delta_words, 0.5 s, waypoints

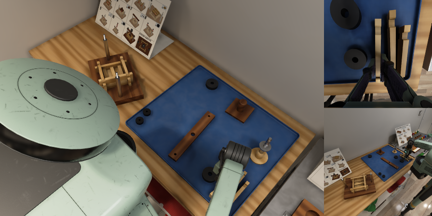R 236 1011 371, 1 100 0, 66 -1 -75, 11. Base. Camera 1046, 2 82 57, 100 -2 0

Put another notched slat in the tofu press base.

R left 4 up 55 away 10 cw 1 close 11 B500500500
